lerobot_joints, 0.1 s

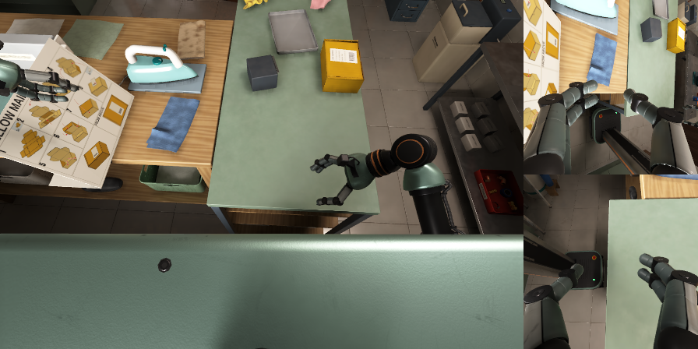R joints -11 23 122 63 -96 21, 347 -158 1036, -1 64 -77, 100 1 0, 79, tips 0 -49 145, 12 48 147, -12 48 147. L joints 19 62 79 91 -84 84, 541 496 1180, 39 -46 -80, -6 -88 48, 36, tips 0 27 146, 12 -26 147, -12 -26 147. Torso joints 889. Base. Head 0 66. Camera 113 1 1627, 41 0 -91, 0 -100 0
{"right_j1.pos": -11.1, "right_j2.pos": 23.4, "right_j3.pos": 121.9, "right_j4.pos": 63.5, "right_j5.pos": -96.2, "right_j6.pos": 20.9, "right_grip.pos": 63, "right_thumb_x.pos": 0.0, "right_thumb_y.pos": -48.7, "right_thumb_z.pos": 145.4, "right_index_x.pos": 11.5, "right_index_y.pos": 48.0, "right_index_z.pos": 146.8, "right_middle_x.pos": -11.5, "right_middle_y.pos": 47.5, "right_middle_z.pos": 146.6, "left_j1.pos": 19.3, "left_j2.pos": 62.4, "left_j3.pos": 78.6, "left_j4.pos": 91.2, "left_j5.pos": -84.1, "left_j6.pos": 84.3, "left_grip.pos": 29, "left_thumb_x.pos": 0.0, "left_thumb_y.pos": 27.2, "left_thumb_z.pos": 145.7, "left_index_x.pos": 11.5, "left_index_y.pos": -26.3, "left_index_z.pos": 146.6, "left_middle_x.pos": -11.5, "left_middle_y.pos": -26.3, "left_middle_z.pos": 146.6, "t1.pos": 889.0, "forward.pos": 0.0, "left.pos": 0.0, "turn_left.pos": 0.0, "pan.pos": 0.1, "tilt.pos": 65.9}

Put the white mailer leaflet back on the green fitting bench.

{"right_j1.pos": -11.3, "right_j2.pos": 23.9, "right_j3.pos": 121.8, "right_j4.pos": 64.0, "right_j5.pos": -95.8, "right_j6.pos": 20.9, "right_grip.pos": 63, "right_thumb_x.pos": 0.0, "right_thumb_y.pos": -49.4, "right_thumb_z.pos": 145.3, "right_index_x.pos": 11.5, "right_index_y.pos": 48.4, "right_index_z.pos": 146.8, "right_middle_x.pos": -11.5, "right_middle_y.pos": 47.9, "right_middle_z.pos": 146.6, "left_j1.pos": 19.0, "left_j2.pos": 62.6, "left_j3.pos": 79.1, "left_j4.pos": 91.3, "left_j5.pos": -83.9, "left_j6.pos": 84.7, "left_grip.pos": 29, "left_thumb_x.pos": 0.0, "left_thumb_y.pos": 26.7, "left_thumb_z.pos": 145.7, "left_index_x.pos": 11.5, "left_index_y.pos": -26.8, "left_index_z.pos": 146.7, "left_middle_x.pos": -11.5, "left_middle_y.pos": -26.0, "left_middle_z.pos": 146.6, "t1.pos": 889.0, "forward.pos": 7.3, "left.pos": 56.0, "turn_left.pos": 0.0, "pan.pos": 0.3, "tilt.pos": 65.9}
